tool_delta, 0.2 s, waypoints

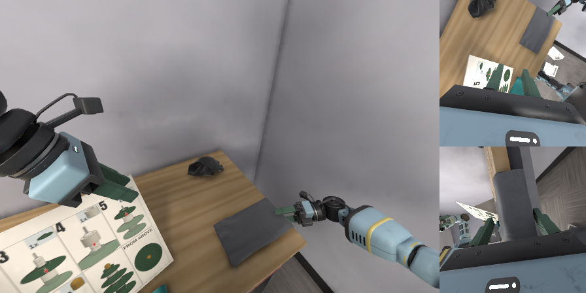R 236 570 330, -96 28 2, 28 95 15, 83. L -182 225 188, 34 88 33, 69 0 -73, 39. Base. Head -6 34. Camera 1356, 0 57 82, 100 0 0

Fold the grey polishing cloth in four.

R501498498500500500495 L500500500 B500500500
